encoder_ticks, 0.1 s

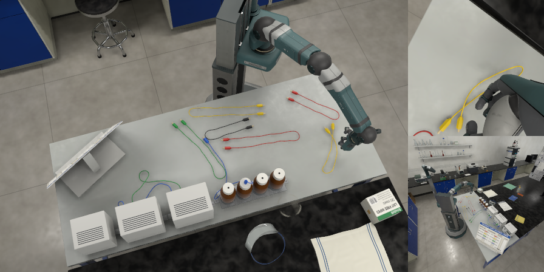R joints 32 66 52 82 40, 554 -267 96, -40 70 -59, 4 -63 -78, 13, tips 17 27 107, 17 67 108, 6 44 74. Torso joints 661. Base. Camera 297 -1255 1943, -17 37 -91, 93 37 -3
2409,2804,2638,2981,2500,13,17,27,107,17,67,108,6,44,74,661,0,0,2048

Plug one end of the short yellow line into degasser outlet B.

2402,2794,2674,3010,2671,14,17,27,107,18,66,108,7,44,73,661,0,0,2048
